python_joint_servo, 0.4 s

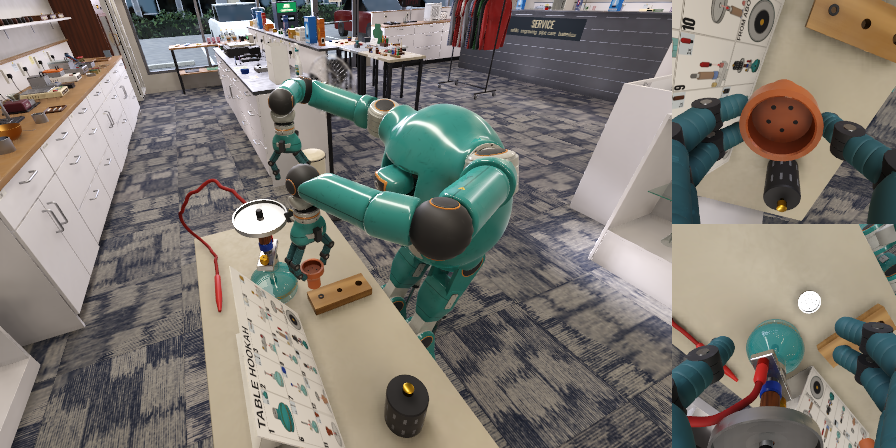R joints 96 80 -61 121 106 -95 -78, 390 -231 343, 1 0 -100, -80 60 -1, 73, tips 0 -46 146, 12 44 147, -12 45 147. L joints 101 58 -77 106 -83 87 -93, 454 129 275, 1 1 -100, -96 -29 -1, 49, tips 0 32 145, 12 -33 146, -12 -34 146. Torso joints 462. Base. Camera 614 698 818, -30 -76 -58, -92 40 -4
right.servo_j([1.670, 1.389, -1.073, 2.120, 1.848, -1.658, -1.357])
right.gripper.move(0.073)
right.move_thumb(0.000, -0.046, 0.146)
right.move_index(0.012, 0.044, 0.147)
right.move_middle(-0.012, 0.045, 0.147)
left.servo_j([1.768, 1.004, -1.337, 1.856, -1.443, 1.514, -1.618])
left.gripper.move(0.049)
left.move_thumb(0.000, 0.032, 0.145)
left.move_index(0.012, -0.033, 0.146)
left.move_middle(-0.012, -0.034, 0.146)
torso.move(0.462)
base.move(0.000, 0.000, 0.000)

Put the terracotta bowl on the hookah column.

right.servo_j([1.666, 1.388, -1.075, 2.119, 1.847, -1.656, -1.359])
right.gripper.move(0.074)
right.move_index(0.012, 0.045, 0.147)
left.servo_j([1.934, 0.809, -1.316, 1.611, -1.335, 1.620, -1.525])
left.gripper.move(0.034)
left.move_thumb(0.000, -0.004, 0.129)
left.move_index(0.012, -0.002, 0.136)
left.move_middle(-0.012, -0.002, 0.136)
